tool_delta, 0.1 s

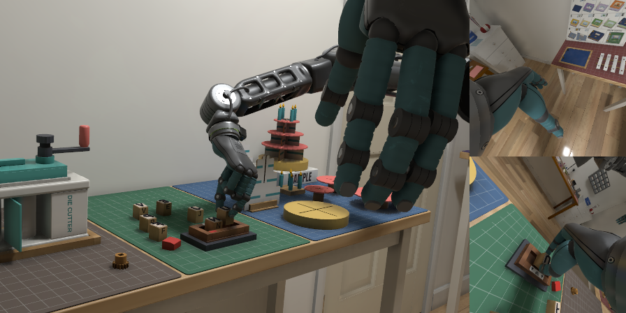R 7 300 1044, -25 94 -23, 66 0 -75, 13, tips 15 25 124, 15 63 125, 7 44 63, -10 42 56. L 74 52 360, -24 95 21, -2 -22 97, 96, tips 15 12 123, 21 -106 124, 4 -106 125, -13 -107 122. Base. Camera 362, 1 18 98, 100 -7 0

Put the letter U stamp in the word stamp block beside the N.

R502499506501500500487t501514497i502485495m500500500r500500500 L500500500 B500500500
